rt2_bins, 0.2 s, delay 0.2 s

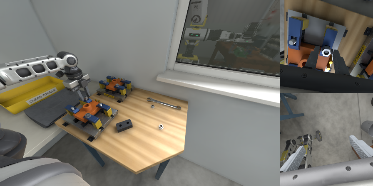R 269 -419 206, 0 0 -100, -7 -100 0, 110. L 354 499 113, 0 0 -100, 100 5 0, 34. Base. Camera 118 37 455, 71 34 -61, 43 -90 0

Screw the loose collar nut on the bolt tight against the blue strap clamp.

0 128 128 128 128 128 128 0 128 128 128 130 129 149 255 128 128 128
